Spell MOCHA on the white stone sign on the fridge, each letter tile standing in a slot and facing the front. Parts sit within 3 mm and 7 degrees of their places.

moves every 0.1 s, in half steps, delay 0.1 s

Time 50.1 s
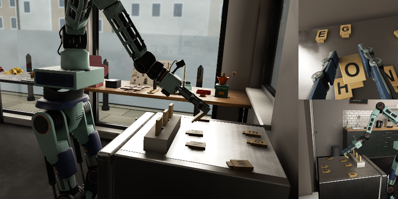C513 R553559480584551480480494402044e443453477

R428484530491504446500
R430490530492504448500
R433494528492504448500
R437500527491502450500
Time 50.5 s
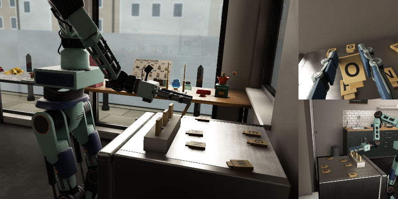C513 R537555486596513475475495403044e431477462

R439508526491502455500
R441516525494502464500
R447522524495502475500e496582502
R467528518498500488500
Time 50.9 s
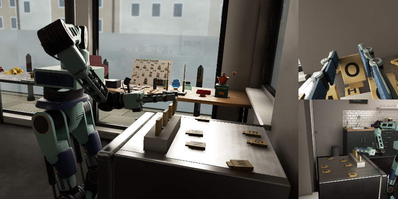C513 R523554491594480473472498404044e426504458

R485530510
R496520505500498500500
R499508503
hold
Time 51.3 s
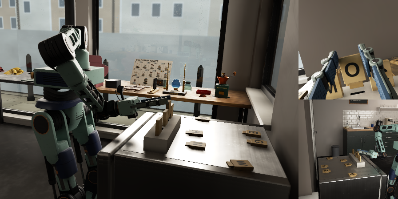C513 R518559493593474473471499404044e426513459

hold
hold
hold
R500504500
R500508500
